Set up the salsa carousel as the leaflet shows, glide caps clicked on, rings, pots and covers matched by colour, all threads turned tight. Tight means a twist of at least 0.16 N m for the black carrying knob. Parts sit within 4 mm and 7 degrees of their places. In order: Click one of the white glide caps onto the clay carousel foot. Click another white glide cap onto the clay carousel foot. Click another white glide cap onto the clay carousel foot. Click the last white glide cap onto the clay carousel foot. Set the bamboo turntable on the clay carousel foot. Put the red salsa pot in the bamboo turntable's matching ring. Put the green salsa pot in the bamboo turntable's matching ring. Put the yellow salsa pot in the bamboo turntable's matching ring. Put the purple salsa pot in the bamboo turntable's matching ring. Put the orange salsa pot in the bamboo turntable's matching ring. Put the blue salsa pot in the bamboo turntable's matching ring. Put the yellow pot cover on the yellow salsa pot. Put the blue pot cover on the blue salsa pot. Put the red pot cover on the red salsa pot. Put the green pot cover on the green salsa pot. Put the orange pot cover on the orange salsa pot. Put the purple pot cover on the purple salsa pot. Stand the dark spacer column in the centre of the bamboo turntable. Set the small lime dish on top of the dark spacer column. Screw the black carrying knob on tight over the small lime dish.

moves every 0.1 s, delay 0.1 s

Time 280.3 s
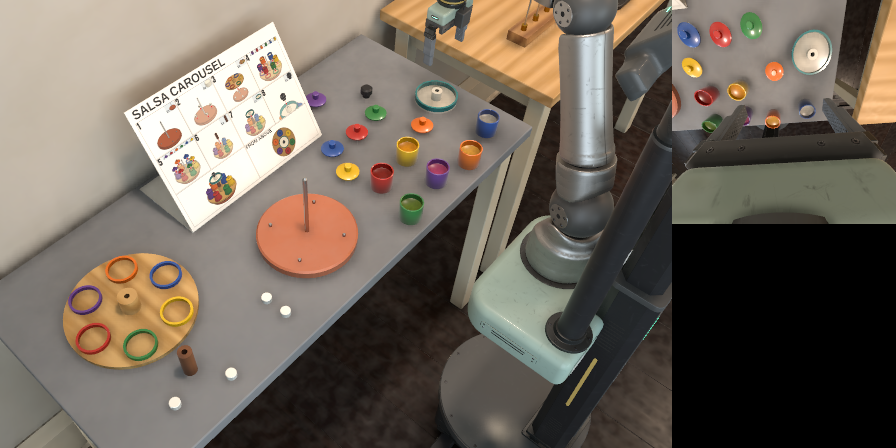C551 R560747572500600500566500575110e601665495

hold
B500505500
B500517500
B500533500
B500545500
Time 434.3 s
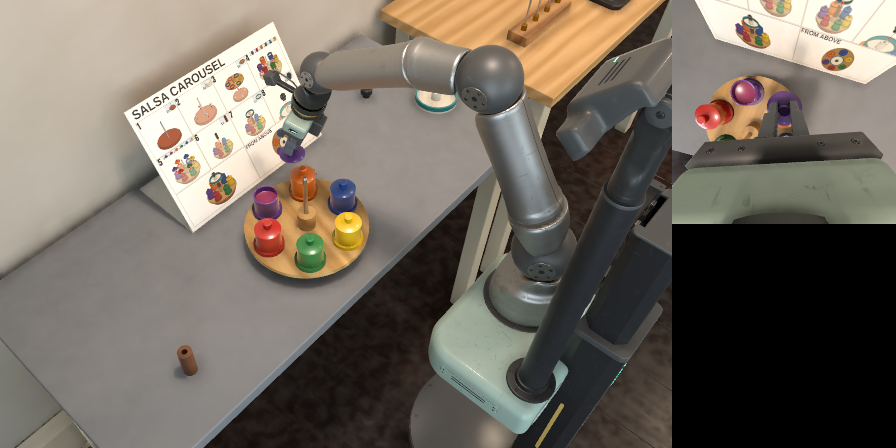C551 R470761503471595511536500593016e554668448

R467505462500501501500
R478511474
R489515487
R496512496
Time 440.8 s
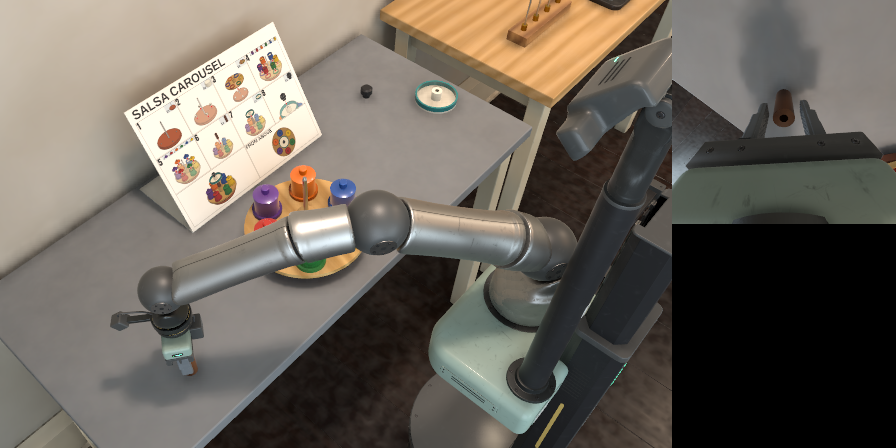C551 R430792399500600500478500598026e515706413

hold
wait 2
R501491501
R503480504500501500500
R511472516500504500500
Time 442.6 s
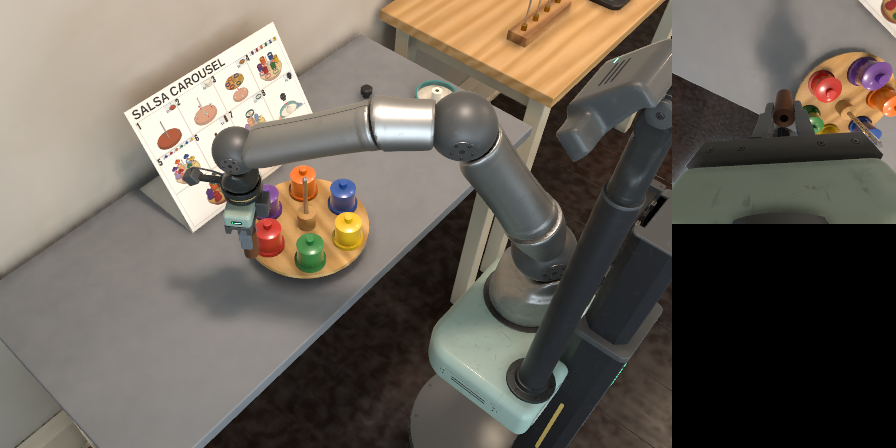C551 R461754447500600500513500599026e548670433

R526475539500508500500
R526474538500508499500
R526474538500509499500
R525474538500509500500
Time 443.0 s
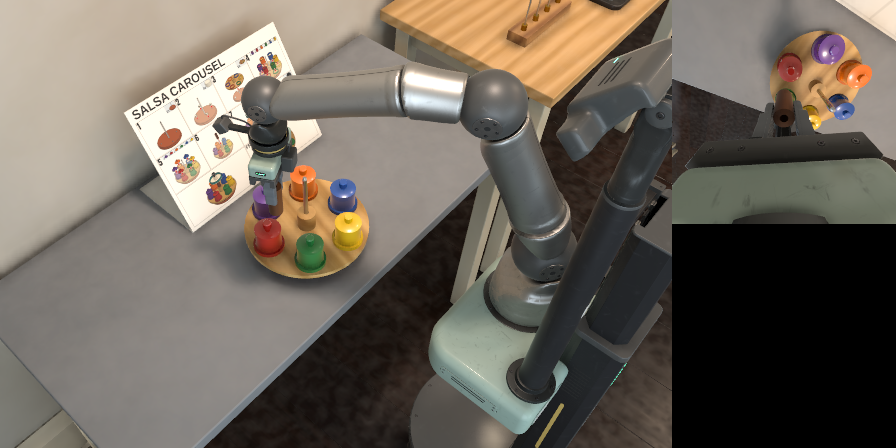C551 R473743465500600500525500597026e558665438

R524475536501508500500
R519481529501506499500
R513488519500504499500
R506494510
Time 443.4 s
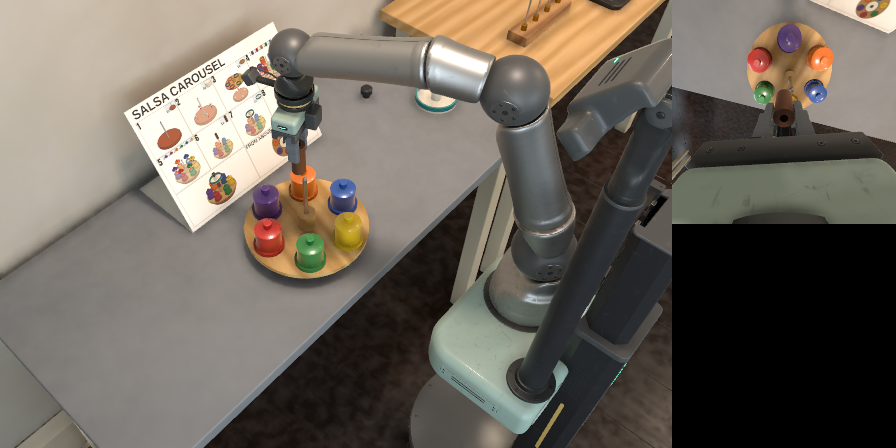C551 R482733479501600500536499593026e563663441

hold
hold
hold
hold
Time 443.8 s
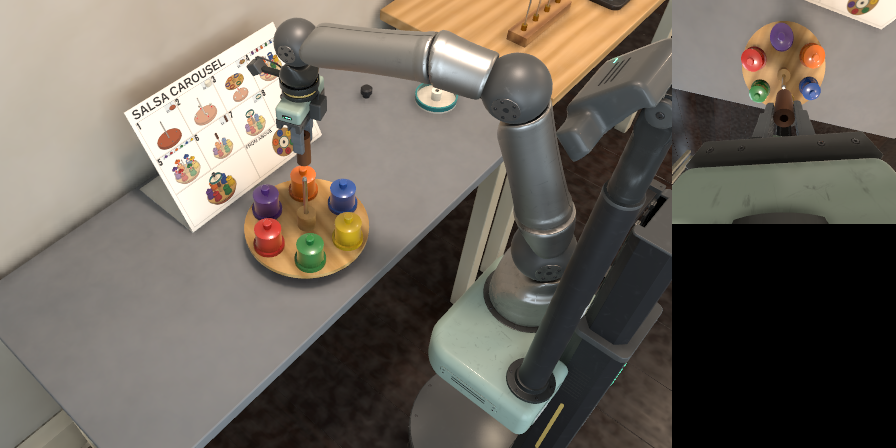C551 R483732480501600500537500593026e563663441

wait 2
R500508500
R500517500
R500523500
R500524500500500501500
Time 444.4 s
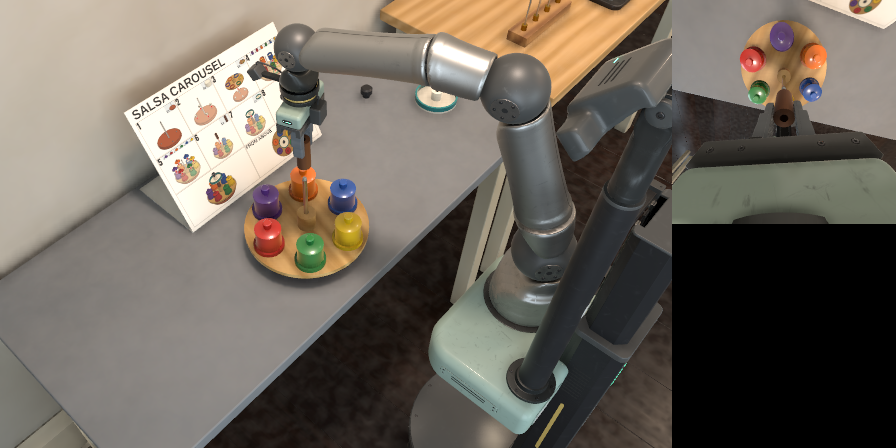C551 R483737480501600500537500593026e562664441

R500519500
R500512500
R500509500
R500507500
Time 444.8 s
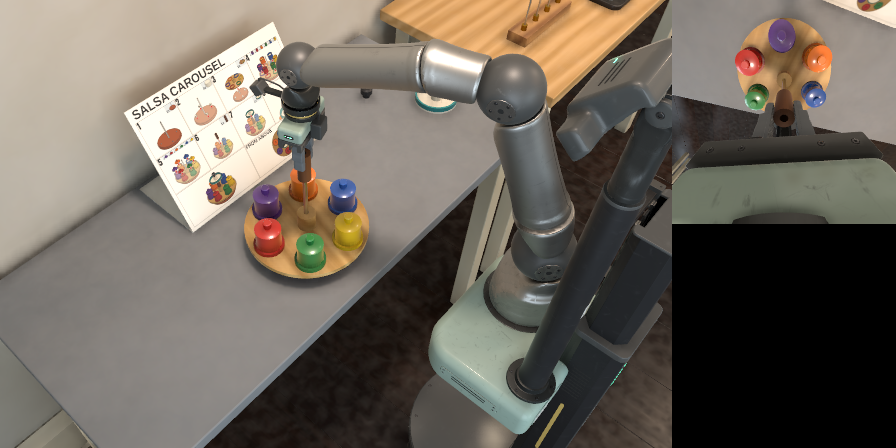C551 R483745480500600500537500593026e561664441

R500504500
hold
hold
hold
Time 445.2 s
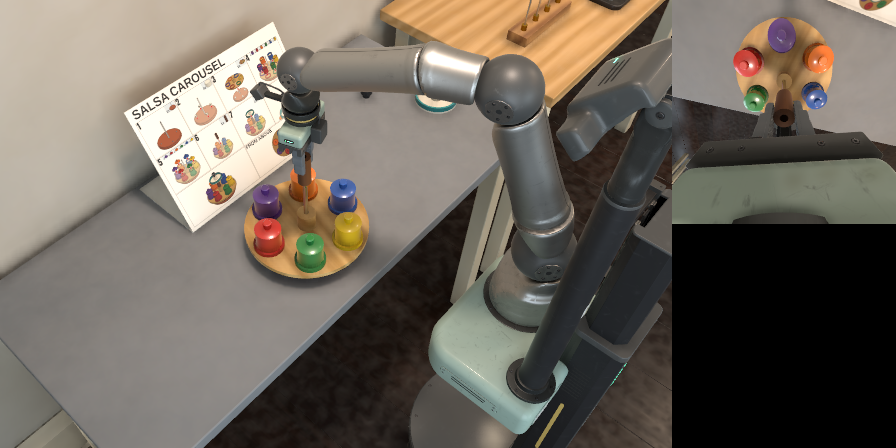C551 R483746480500600500537500593026e561664441

R500510500
R500522500
R500533500
R500539500
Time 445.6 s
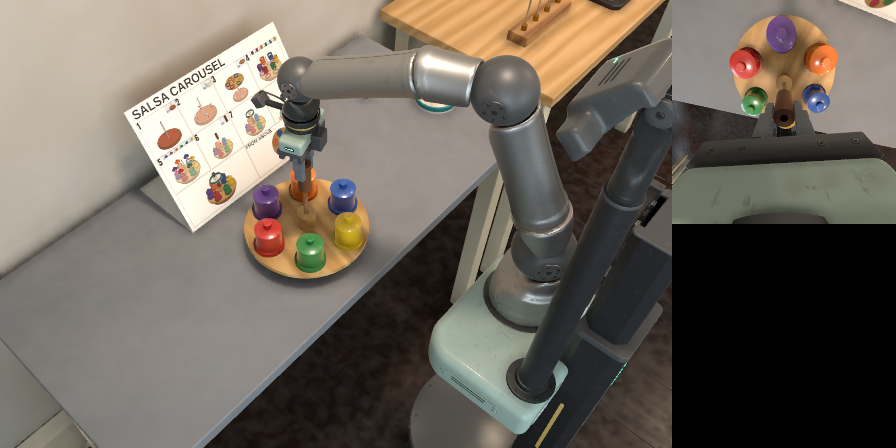C551 R483755480500600500537500593026e558665441

R500539500
R500534500e485507499
R500523500
R500513500
